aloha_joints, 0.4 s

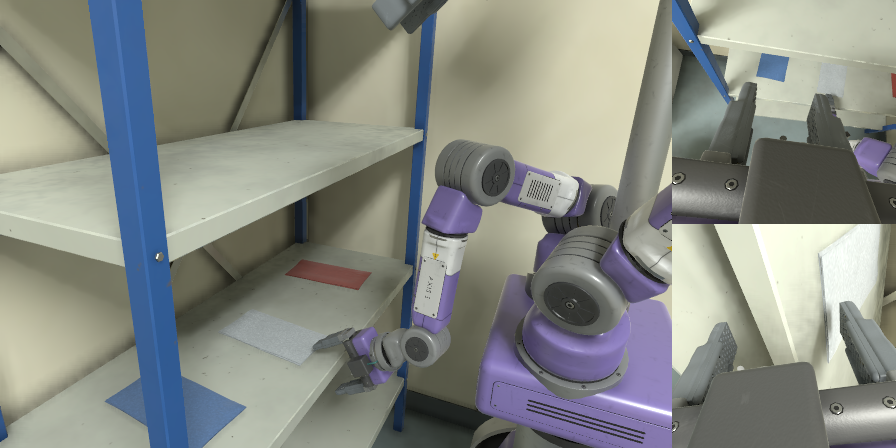R joints -58 81 -11 109 -115 54 82, 432 116 609, 83 -8 -55, 54 -6 84, 89. L joints -18 -35 -7 84 -24 83 -8, 250 361 1229, 74 -3 -67, -4 -100 0, 45. Torso joints 36. Camera 96 833 1179, 40 -86 -32, -90 -43 2
[-0.314, -0.611, -0.119, 1.475, -0.414, 1.450, -0.134, 0.48, -1.015, 1.414, -0.196, 1.900, -2.009, 0.941, 1.440, 0.95, 0.036]

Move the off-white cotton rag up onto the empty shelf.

[-0.314, -0.611, -0.120, 1.474, -0.413, 1.451, -0.134, 0.48, -0.954, 1.482, -0.235, 1.785, -2.056, 0.916, 1.422, 0.95, 0.036]
